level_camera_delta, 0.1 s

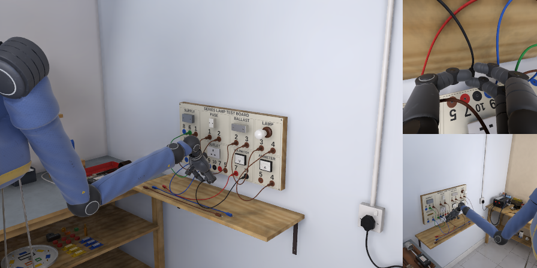R 13 679 1874, 24 80 55, -69 -26 68, 0, tips 0 -8 157, 15 16 164, -15 1 157. Base. Camera 1577, 0 24 97, 100 1 0

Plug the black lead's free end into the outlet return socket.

R502495504498499499500t500506496i500487492m500497499 B500500500
